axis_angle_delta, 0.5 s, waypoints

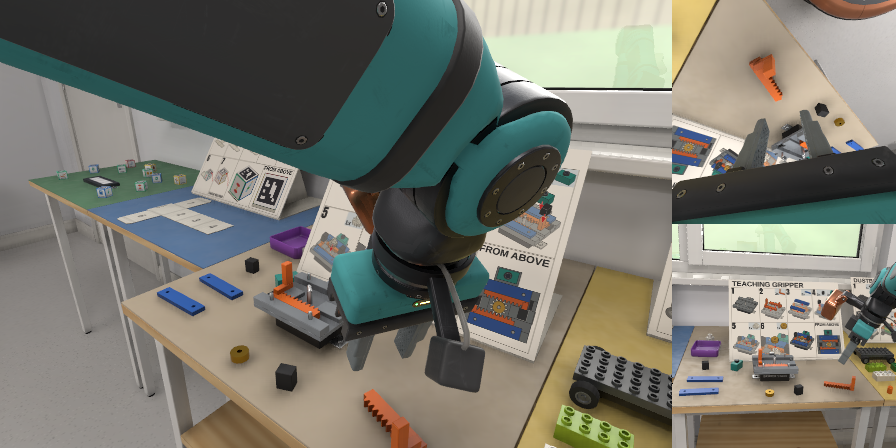R 382 -156 113, 34 20 -92, -52 86 0, 40. Camera 78 -177 351, 92 19 -35, 20 -98 -1

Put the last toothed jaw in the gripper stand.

position: -3.4 -3.4 -2.2; rotation: -0.04 0.11 0.99 12.6
